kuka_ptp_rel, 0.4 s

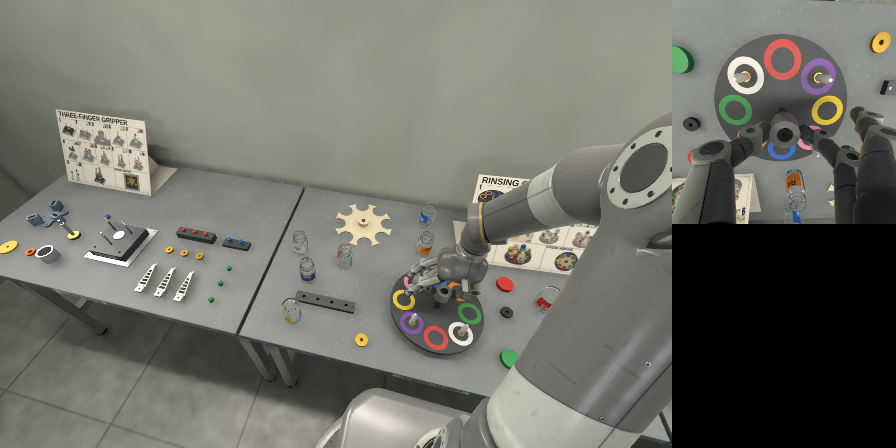R joints 17 21 16 127 -16 39 -96, 473 -11 136, -1 4 -100, 1 100 4, 33, tips 0 -28 176, 30 95 176, 0 28 178, -30 95 176. Torso joints 747. Base. Camera 16 177 855, 64 17 -75, 25 -97 0

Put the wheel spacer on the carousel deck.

PTP_REL {A1 -0.33, A2 1.11, A3 -0.35, A4 0.25, A5 -0.13, A6 -1.58, A7 0.88}
GRIP(18.1)
